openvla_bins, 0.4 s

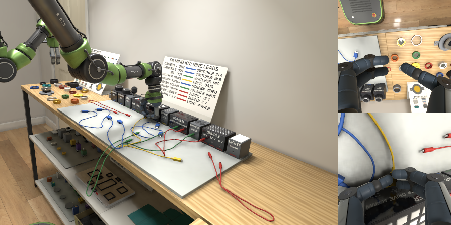R -113 18 1192, -36 76 54, -68 -61 41, 1, tips 0 -12 129, 12 4 128, -12 9 129. L -606 -257 1269, -8 94 32, -55 -31 77, 20, tips 0 19 130, 12 -18 131, -12 -18 131. Base. Camera 447, 7 -94 -33

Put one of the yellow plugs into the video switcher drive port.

128 127 128 96 135 100 0 128 128 128 128 128 128 128 128 128 128 128 128 128 128 128 42 128 128 128 128 128 128 128 128 128 128 128 128
